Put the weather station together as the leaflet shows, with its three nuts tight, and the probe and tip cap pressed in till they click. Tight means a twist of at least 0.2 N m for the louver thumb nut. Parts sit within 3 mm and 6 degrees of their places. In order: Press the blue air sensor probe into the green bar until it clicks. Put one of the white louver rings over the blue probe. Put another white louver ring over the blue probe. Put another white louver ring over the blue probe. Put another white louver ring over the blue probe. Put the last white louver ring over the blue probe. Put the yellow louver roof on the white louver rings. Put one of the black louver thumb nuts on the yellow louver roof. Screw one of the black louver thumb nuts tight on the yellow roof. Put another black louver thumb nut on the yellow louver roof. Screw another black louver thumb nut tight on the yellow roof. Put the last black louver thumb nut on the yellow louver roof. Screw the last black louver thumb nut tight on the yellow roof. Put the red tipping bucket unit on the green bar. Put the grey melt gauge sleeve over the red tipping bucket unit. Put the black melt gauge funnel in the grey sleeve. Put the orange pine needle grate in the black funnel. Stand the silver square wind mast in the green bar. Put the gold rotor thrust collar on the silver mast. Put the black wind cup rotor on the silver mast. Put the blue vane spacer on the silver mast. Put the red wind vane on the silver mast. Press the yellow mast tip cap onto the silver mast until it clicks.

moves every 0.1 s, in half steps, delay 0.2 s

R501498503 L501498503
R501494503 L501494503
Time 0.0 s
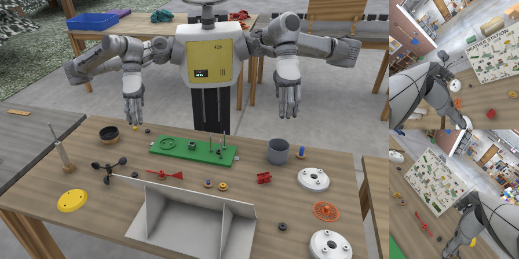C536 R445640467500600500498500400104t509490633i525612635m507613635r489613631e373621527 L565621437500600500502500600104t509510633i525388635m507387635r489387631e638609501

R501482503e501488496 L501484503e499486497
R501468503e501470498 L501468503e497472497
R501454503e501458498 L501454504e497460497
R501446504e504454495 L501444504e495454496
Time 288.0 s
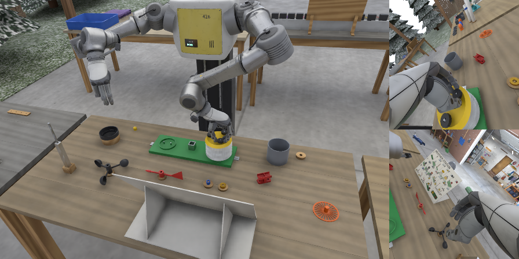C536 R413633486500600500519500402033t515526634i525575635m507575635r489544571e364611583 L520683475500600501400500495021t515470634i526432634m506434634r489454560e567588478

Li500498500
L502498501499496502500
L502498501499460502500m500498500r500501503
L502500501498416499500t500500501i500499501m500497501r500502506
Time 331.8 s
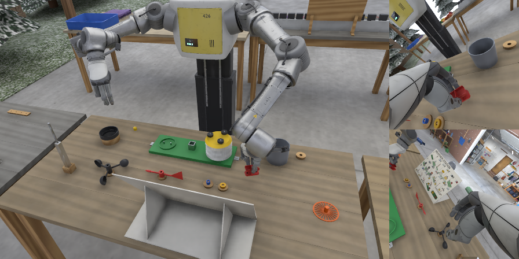C536 R413633486500600500519500402033t515526634i525575635m507575635r489544571e364610583 L545694444500600500513500401020t515469634i526433635m507432635r489454561e582599481

L395488525501512503500e420510495
L396490529499512502500e419510497
L398490536500512500500e422508502
L404490544500512500500e427504504
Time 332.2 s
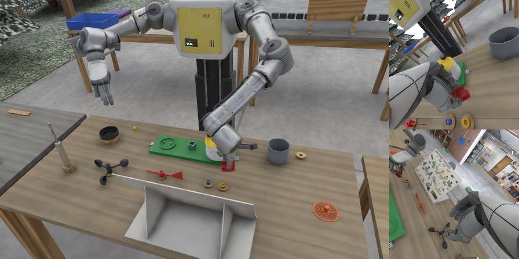C536 R413633486500600500519500402033t515526634i525575635m507575635r489544571e364610583 L522691448500600501504501400020t515469634i526433635m507433635r489454561e568599479

L406488551499514502500e433502506
L411490560499514502500e437502507
L415490567500512500500e443504509
L422490573500512500500e446498510
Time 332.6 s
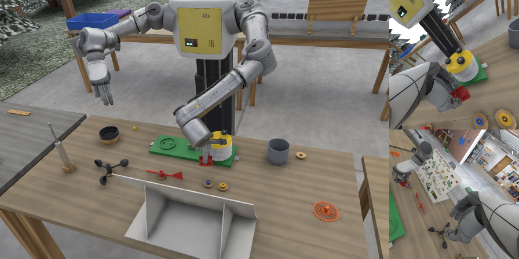C536 R412634486500600500519500402033t515526634i525575635m507575635r489544571e364610583 L500689456500600501494501400020t515469634i526433635m507433635r489454561e554599479

L426490579501512503500e446496510
L432488585501512503500e453496510
L437492589500512500500e452500512
L439494590500512500500e451506514
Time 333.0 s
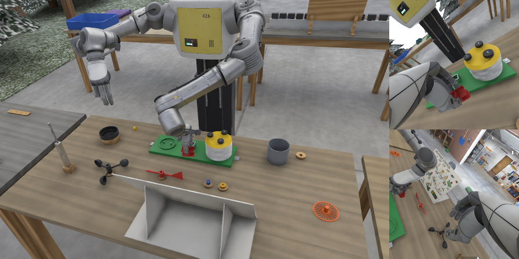C536 R412633486500600500519500402033t515526634i525575635m507575635r489544571e364610583 L483688471500600501485501401020t515469634i526433635m507433635r489454561e543597481

L439496590502512501500e444506518
L443502586501512503500e443510519
L449508580501512503500e445514522
L461520563502510501500t501491498i499504499r500499499
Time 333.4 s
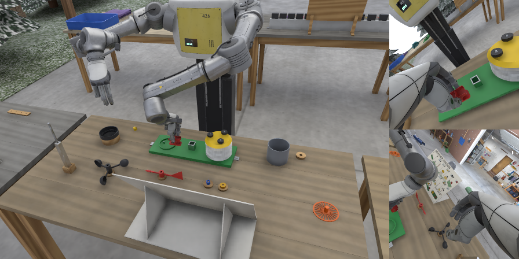C536 R412634486500600500519500402033t515526634i525575635m507575635r489544571e364610583 L469687490501600501476501403020t515469634i526433635m507433635r489454561e533596483

L473528544500506500500
L488530523
L499524510499502502500
L504512501
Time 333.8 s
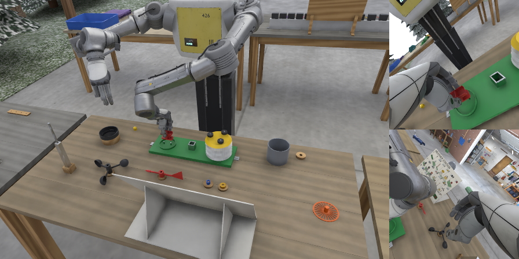C536 R412634486500600500519500402033t515526634i525575635m507575635r489544571e364610583 L460691503501600501469501405020t515469634i526433636m507432635r489453560e523600488

hold
hold
hold
hold
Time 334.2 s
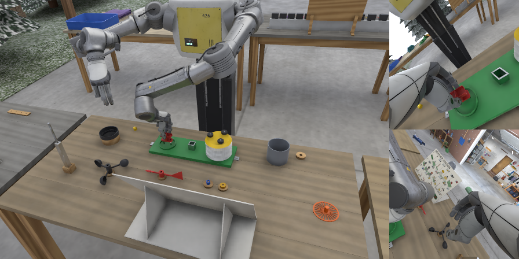C536 R412634486500600500519500402033t515526634i525575635m507575635r489544571e364610583 L459694504500600501468501405020t515469634i526433636m507432635r489453560e523603489

hold
L504498499
hold
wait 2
L503504503500498500500
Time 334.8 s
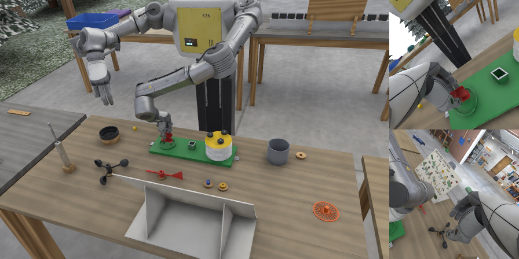C536 R412634486500600500519500402033t515526634i525575635m507575635r489544571e364610583 L459694504500600501468501405020t515469634i526433636m507432635r489453560e523603488

L501510504499498497500
L501512503
L501510503
L503508503
L503508503
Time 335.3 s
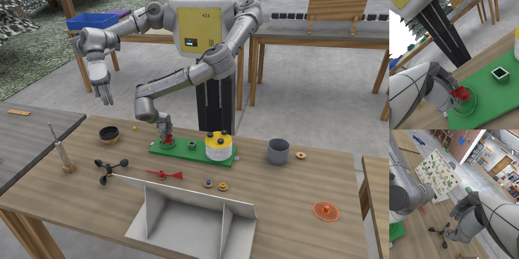C536 R412634486500600500519500402033t515526634i525575635m507575635r489544571e364610583 L459696504502600501469501405020t515469634i526433636m507432635r489453560e522604489

L502510501
L502512501
L503510503e492506506
L503508503
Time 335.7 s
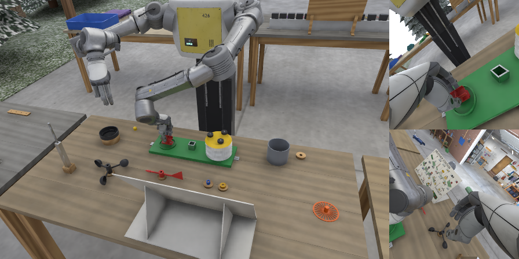C536 R412634486500600500519500402033t515526634i525575635m507575635r489544571e364610583 L459699504502600501469501405020t515469634i526433636m507432635r489453560e522606490

hold
hold
hold
Lt500493498i500503499m499503499
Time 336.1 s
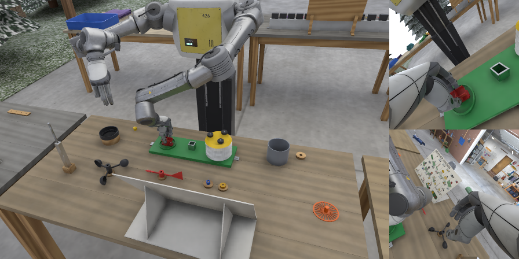C536 R412634486500600500519500402033t515526634i525575635m507575635r489544571e364610583 L459701504502600501469501405020t515469634i526433636m507432635r489453560e521606490

Lt500498500i500501500m500501500
Lt500501500i500499500m500499500
hold
Lt500501500i500499500m500499500
Li500499500m500499500
Lt500503500i500497500m500497500
Lt499505500i500493500m500494500r500501503
Lt499504500r500503506
Lt500501500r500503507
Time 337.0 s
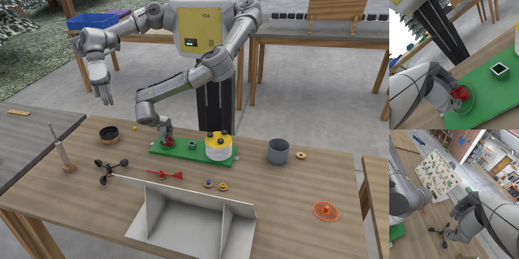C536 R412634486500600500519500402033t515526634i525575635m507575635r489544571e364610583 L459701504502600501469501405027t515472634i526430636m507429636r489453560e521607490

Lr500502507
hold
L502496501r500500503
L502482501
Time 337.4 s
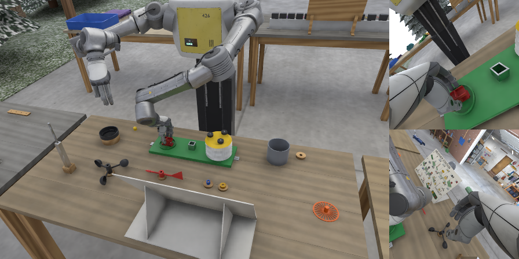C536 R412634486500600500519500402033t515526634i525575635m507575635r489544571e364610583 L459701504502600501469501405034t514475634i526425636m507425636r489457569e521607490

L504468501m500499500r500500501
L504460501t499504500i500496500m500495500
L504460501500498500500t499507500i500492500m500492500
L506454502500494500500t498510500i500490500m500490500e511466491
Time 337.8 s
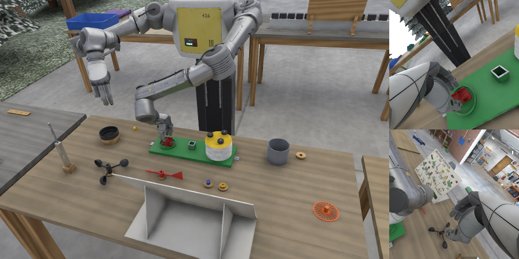C536 R412634486500600500519500402033t515526634i525575635m507575635r489544571e364610583 L459696504501600500469501405034t514475634i526424636m507424636r489457571e522604489

L513446498500488500500t498511500i500489500m500490500
L529436495500484500500t498511500i500490500m500489500
L548432488500482500500t498511500i500489500m500489500
L571440483502480501500t498510499i500489499m500489499e581448470
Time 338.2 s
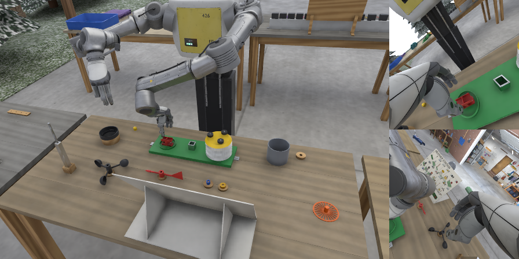C536 R412634486500600500519500402033t515526634i525575635m507575635r489544571e364610583 L461686504501600500475500403059t512486635i526412636m507412636r489457571e525597487

Re501500496 L591452479502478501500t498510499i500489499m500490499e599452473
L602468476502476501500t498511499i500490500m500490500e608462478
L609480474500476500500t498511499i499493501m500489500
L612490473501476498500t499509499i499495500m500491500
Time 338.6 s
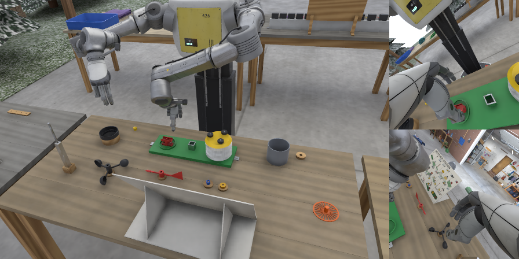C536 R412634486500600500519500402033t515526634i525575635m507575635r489544571e364610583 L476675500501600500490500400086t510500634i526397635m507398635r489457571e543585480

L612496473503476499500i500495499e611486500
L612500473503476499500e609484508
L610500473500476500500e607490514
L609500474500476500500e603488521
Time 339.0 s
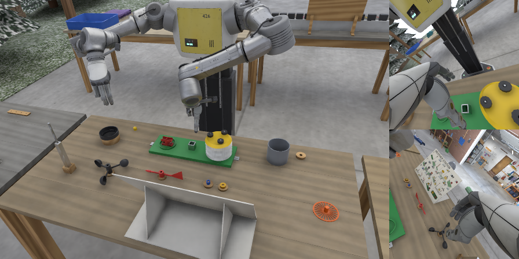C536 R412634486500600500519500402033t515526634i525575635m507575635r489544571e364610583 L499673494500600500508500400104t509510633i526389635m507388635r489457571e568580479

L611500475501476498500
L609498474501476498500
L610498473501476498500e593490537
L609500474500476500500e588488541
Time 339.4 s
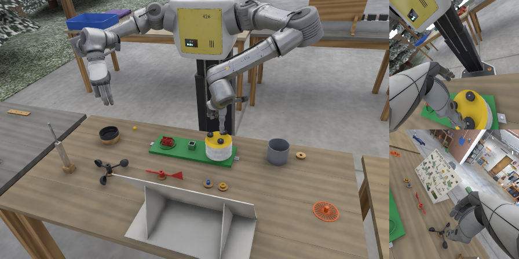C536 R413634486500600500519500402033t515526634i525575635m507575635r489544571e364610583 L522673488500600500526500403104t509511633i526387635m507387635r489457571e591576483

L609500474500476500500e579490542
L609500474501476498500
L607498474501476498500
L607504476501478498500
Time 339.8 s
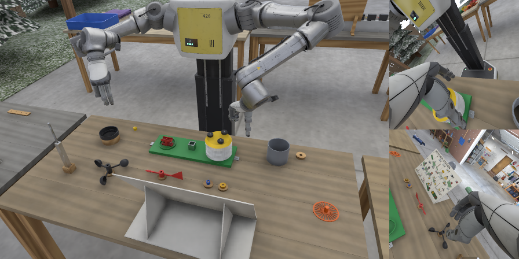C536 R413633486500600500519500402033t515526634i525575635m507575635r489544571e364610583 L545673482499600501543501410104t509511633i526387635m507387635r489457571e612574493

L607510474498478499500e548498539
L600520476498476499500e536500531
L591528479499478497500
L570538485501482498500
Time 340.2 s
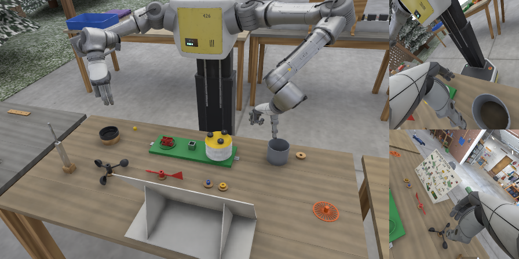C536 R413633486500600500519500402033t515526634i525575635m507575635r489544571e364610583 L568675476499600500557501418104t509511633i526387635m507387635r489457571e626573503

L547542490500486500500
L523536495498490499500
L506524500498494499500
L501510503
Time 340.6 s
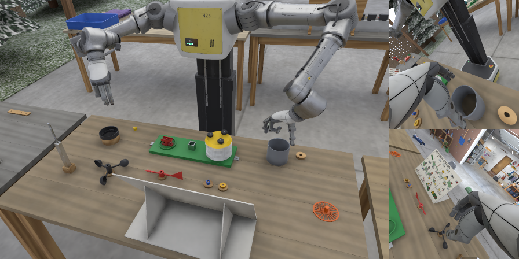C536 R413633486500600500519500402033t515526634i525575635m507575635r489544571e364610583 L581683473499600501567501426104t509511633i526387635m507387635r489457571e631576507

L499502504
hold
hold
hold
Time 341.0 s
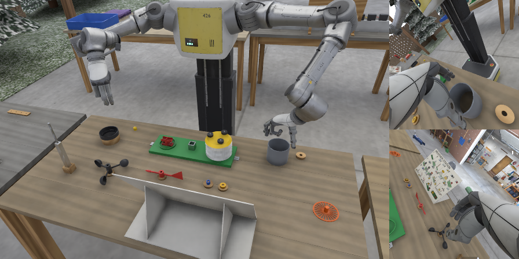C536 R413633486500600500519500402033t515526634i525575635m507575635r489544571e364610583 L582686473500600500569501427104t509511633i526387635m507387635r489457571e631578506

hold
hold
L497496503
hold
L497498503
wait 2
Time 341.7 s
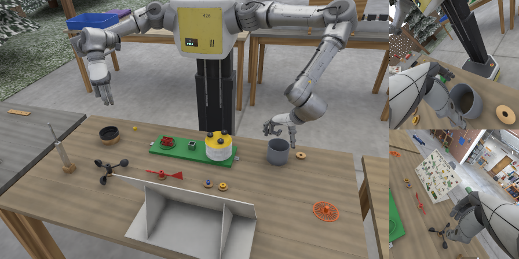C536 R413633486500600500519500402033t515526634i525575635m507575635r489544571e364610583 L581686473500600500569500427104t509511633i526387635m507387635r489457571e631578506

L501514503501498498500
L501532503
L499542502
L499538502498500499500e483520482
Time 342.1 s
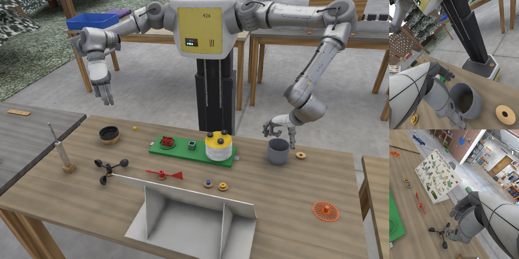C536 R413633486500600500519500402033t515526634i525575635m507575635r489544571e364610583 L581688473500600501569500428104t509511633i526387635m507387635r489457571e630579506

L499530502
L499518502
hold
hold
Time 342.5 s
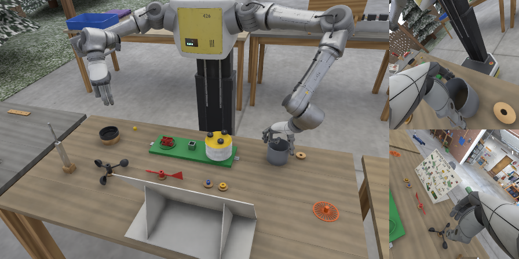C536 R413634486500600501519500402033t515526634i525575635m507575635r489544571e364610583 L581696473501600500569500428104t509511633i526387635m507387635r489457571e628583503

Lt501495501i500504501m500502500
Lt501492501i500507501m500506500
hold
Lt501495500i500504500m500506500
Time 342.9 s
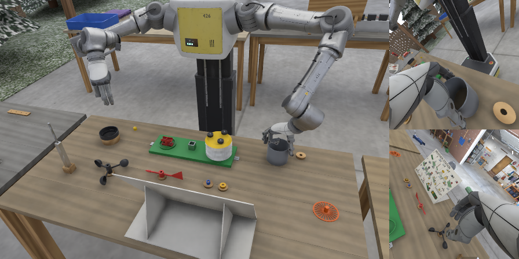C536 R413633486500600500519500402033t515526634i525575635m507575635r489544571e364610583 L581696473501600500569500428102t509508633i526390635m507389635r489457571e628583503

Lt501495500i500503499m500506500
Lt501495500i500504500m500505500
Lt501495500i500504500m500505500
Lt500499500i500505500m500501500
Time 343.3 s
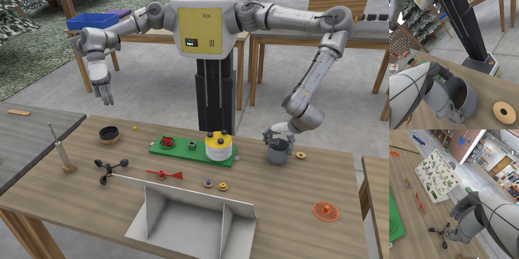C536 R413633486500600500519500402033t515526634i525575635m507575635r489544571e364610583 L581696473501600500569500428086t510500634i526398635m507397635r489457571e628583503

Lt500497500i500501500
Lt500492501i500501500m500503500r500500499
Lt501487501i499503501m500505500r500500497
Lt500488501i499505501
Lt500489500m500507500r500500497
